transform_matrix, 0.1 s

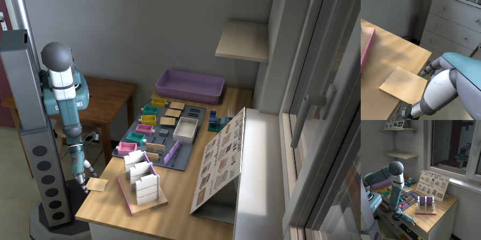R 80 -373 10, 36 -21 -91, -51 -86 0, 53, tips 15 1 125, 15 93 125, 6 43 74. Base. Camera 49 -1319 948, 34 75 -56, 92 -38 5
matrix: 0.780 -0.513 0.358 0.080 -0.466 -0.859 -0.214 -0.373 0.417 0.000 -0.909 0.010; gripper: 0.053; thumb: 0.015 0.001 0.125; index: 0.015 0.093 0.125; middle: 0.006 0.043 0.074
base: 0.000 0.000 0.000

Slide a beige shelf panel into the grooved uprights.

matrix: 0.779 -0.514 0.360 0.080 -0.467 -0.858 -0.213 -0.373 0.418 -0.002 -0.908 0.008; index: 0.015 0.094 0.125; middle: 0.006 0.044 0.074
